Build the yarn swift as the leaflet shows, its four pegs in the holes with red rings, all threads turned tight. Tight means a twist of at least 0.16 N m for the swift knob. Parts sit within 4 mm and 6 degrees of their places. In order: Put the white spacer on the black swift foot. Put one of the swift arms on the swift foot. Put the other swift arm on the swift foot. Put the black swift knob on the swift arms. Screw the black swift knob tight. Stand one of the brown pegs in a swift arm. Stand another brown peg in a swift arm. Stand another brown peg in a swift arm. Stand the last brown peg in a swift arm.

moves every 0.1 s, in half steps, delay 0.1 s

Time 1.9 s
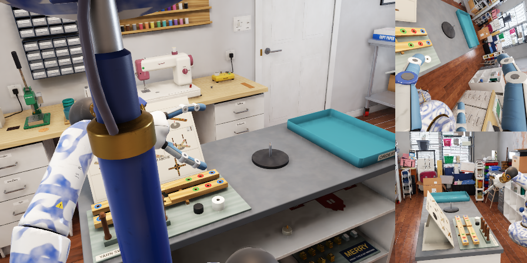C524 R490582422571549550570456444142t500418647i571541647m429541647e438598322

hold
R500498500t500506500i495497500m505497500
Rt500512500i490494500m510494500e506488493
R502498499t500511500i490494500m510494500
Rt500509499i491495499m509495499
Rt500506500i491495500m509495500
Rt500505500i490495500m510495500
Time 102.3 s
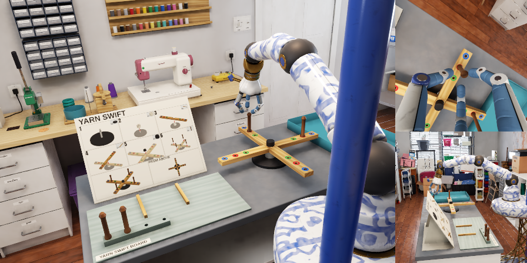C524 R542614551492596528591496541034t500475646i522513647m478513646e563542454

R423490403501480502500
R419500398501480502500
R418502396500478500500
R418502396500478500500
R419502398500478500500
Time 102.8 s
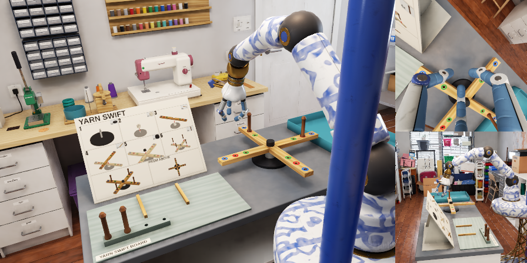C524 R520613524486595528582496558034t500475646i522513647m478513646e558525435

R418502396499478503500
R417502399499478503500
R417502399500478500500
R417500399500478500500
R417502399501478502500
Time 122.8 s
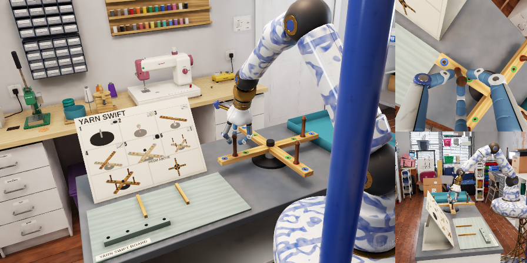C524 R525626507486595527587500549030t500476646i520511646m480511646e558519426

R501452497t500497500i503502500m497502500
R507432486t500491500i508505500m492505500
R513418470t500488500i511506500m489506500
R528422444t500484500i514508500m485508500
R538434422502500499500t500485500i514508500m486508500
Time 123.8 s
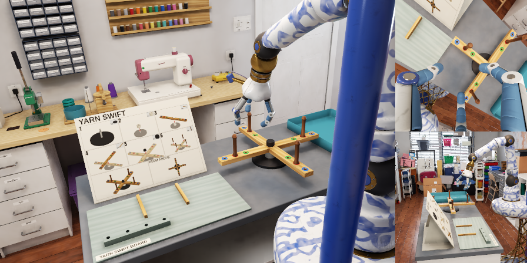C524 R537596484485594529587499549078t500453647i541523646m459523647e580506396

hold
R500500500
hold
hold
hold
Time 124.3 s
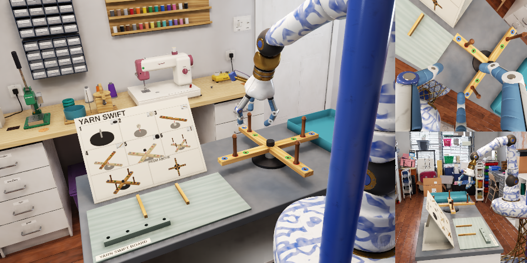C524 R538595482486595529587498549078t500453647i541523646m459523647e581506396

hold
hold
hold
hold
hold
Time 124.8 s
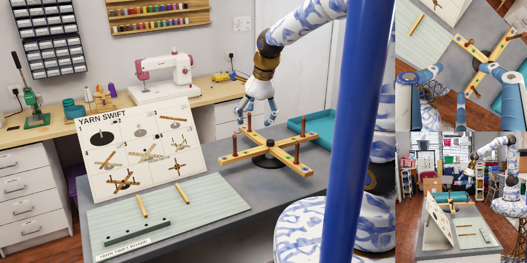C524 R538595482486595529587498549078t500453647i541523646m459523647e580506396

hold
hold
hold
hold
hold
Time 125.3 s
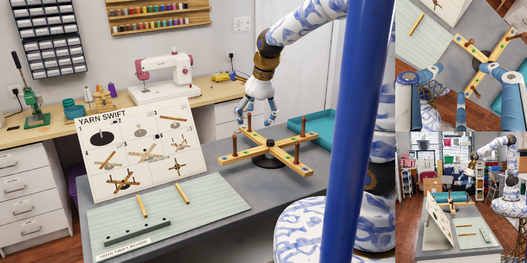C524 R538595482486595529587498549078t500453647i541523646m459523647e580506396

done
